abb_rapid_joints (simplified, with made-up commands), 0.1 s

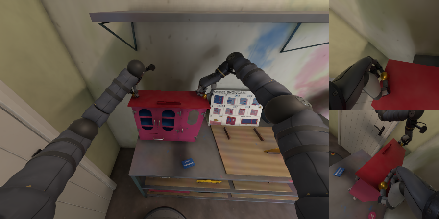R joints 88 25 -72 37 112 -94 -81, 658 -211 1192, -1 0 -100, -9 100 0, 10, tips 17 29 106, 18 64 108, 7 44 72, -10 40 63, -21 39 57. L joints 66 17 -43 80 15 -115 71, 656 197 1190, -1 0 -100, -68 -74 1, 10, tips 17 -28 106, 18 -63 108, 6 -43 71, -10 -40 63, -21 -39 57. Torso joints 853. Base. Camera 133 3 1570, 73 2 -68, 3 -100 0
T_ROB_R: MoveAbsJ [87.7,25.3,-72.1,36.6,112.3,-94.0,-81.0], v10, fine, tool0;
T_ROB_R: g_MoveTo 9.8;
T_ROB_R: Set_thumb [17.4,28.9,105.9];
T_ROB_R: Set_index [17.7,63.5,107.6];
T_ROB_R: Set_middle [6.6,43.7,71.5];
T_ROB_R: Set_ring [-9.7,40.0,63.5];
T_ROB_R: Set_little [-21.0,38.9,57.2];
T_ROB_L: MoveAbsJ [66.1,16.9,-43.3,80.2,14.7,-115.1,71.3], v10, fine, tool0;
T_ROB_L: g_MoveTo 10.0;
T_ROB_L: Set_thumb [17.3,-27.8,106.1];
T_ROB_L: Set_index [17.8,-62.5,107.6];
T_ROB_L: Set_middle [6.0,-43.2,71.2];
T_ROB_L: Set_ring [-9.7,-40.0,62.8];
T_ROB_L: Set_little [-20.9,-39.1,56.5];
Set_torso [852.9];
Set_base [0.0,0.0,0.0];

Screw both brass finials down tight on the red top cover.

T_ROB_R: MoveAbsJ [86.0,32.0,-72.0,49.6,110.5,-84.3,-64.8], v600, fine, tool0;
T_ROB_R: g_MoveTo 0.0;
T_ROB_R: Set_thumb [18.4,35.9,104.0];
T_ROB_R: Set_index [19.7,55.5,104.6];
T_ROB_R: Set_middle [6.6,43.7,68.5];
T_ROB_R: Set_ring [-9.7,40.0,60.5];
T_ROB_R: Set_little [-20.0,39.9,54.2];
T_ROB_L: MoveAbsJ [65.1,21.1,-43.6,84.7,20.7,-108.4,62.3], v200, fine, tool0;
T_ROB_L: g_MoveTo 0.0;
T_ROB_L: Set_thumb [17.4,-34.4,103.8];
T_ROB_L: Set_index [19.0,-54.4,104.5];
T_ROB_L: Set_middle [6.0,-43.2,68.9];
T_ROB_L: Set_ring [-9.8,-40.1,60.5];
T_ROB_L: Set_little [-20.0,-39.9,54.2];
Set_base [-0.2,0.0,0.0];
